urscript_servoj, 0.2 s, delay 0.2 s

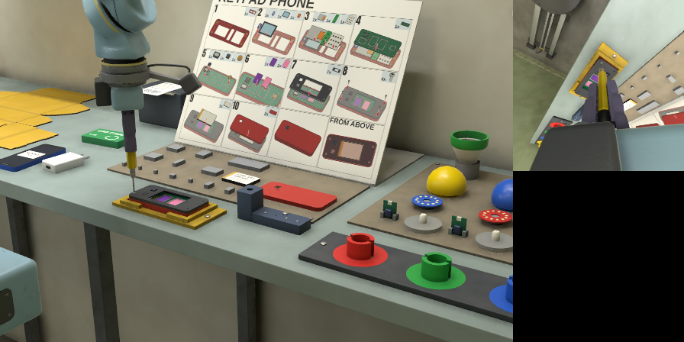R joints 56 27 55 135 -50 42 -119, 394 -65 97, -1 0 -100, 67 74 -1, 12. Torso joints 525. Base. Camera -332 -830 421, 76 56 -34, 59 -81 -2
servoj([0.9733, 0.4639, 0.9589, 2.3567, -0.8672, 0.7310, -2.0819])
rq_move(214)
set_torso([0.525])
set_base([0.000, 0.000, 0.0000])

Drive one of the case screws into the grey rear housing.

servoj([0.9064, 0.4371, 0.8732, 2.3624, -0.8054, 0.6859, -1.8013])
rq_move(255)
